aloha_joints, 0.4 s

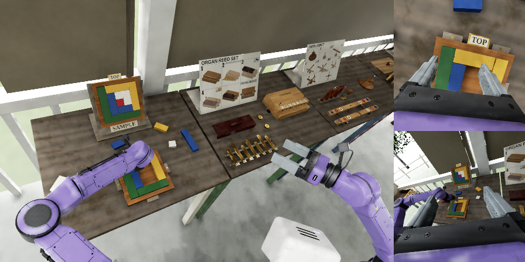R joints 142 80 88 127 104 56 11, 412 -153 470, 63 73 -26, 69 -68 -24, 94. L joints 106 61 71 110 47 94 52, 541 298 70, 31 17 -94, 48 -87 0, 83. Torso joints 675. Base. Camera 47 239 1003, 59 -19 -78, -2 -97 22
[1.848, 1.067, 1.234, 1.922, 0.816, 1.633, 0.903, 0.88, 2.474, 1.399, 1.542, 2.210, 1.815, 0.972, 0.186, 1.00, 0.675, 0.000, 0.000, 0.000]

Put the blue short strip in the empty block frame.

[1.771, 0.855, 1.261, 1.385, 0.926, 1.540, 0.749, 0.88, 2.474, 1.399, 1.542, 2.210, 1.815, 0.971, 0.186, 1.00, 0.675, 0.000, 0.000, 0.000]
